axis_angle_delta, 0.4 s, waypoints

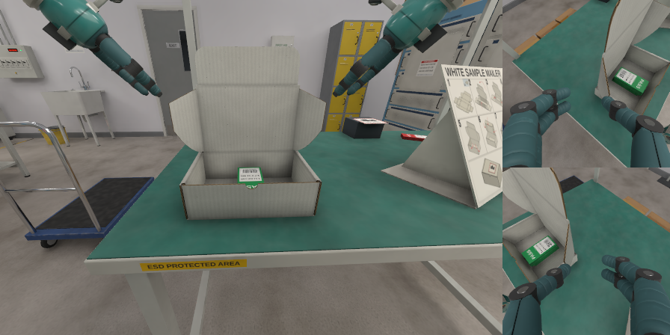R 595 -189 226, 46 45 -76, 77 -62 10, 45, tips 0 -31 145, 12 31 147, -12 30 147. L 586 197 226, 47 -45 -76, -77 -63 -10, 45, tips 0 31 145, 12 -31 146, -12 -30 147. Base. Head 0 26. Camera 198 0 239, 90 0 -43, 0 -100 0

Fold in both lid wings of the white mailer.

right position: 1.3 -0.6 -5.0; rotation: 0.11 -0.49 0.87 26.3; thumb: 0.0 -0.1 0.1; index: 0.0 0.0 0.0; middle: 0.0 0.0 0.0
left position: 1.2 0.6 -4.9; rotation: -0.10 -0.49 -0.87 25.9; gripper: 4.4; thumb: 0.0 0.0 0.0; index: 0.0 -0.1 0.0; middle: 0.0 0.0 0.0
base: 0.0 0.0 0.0
head: -0.4 -0.3
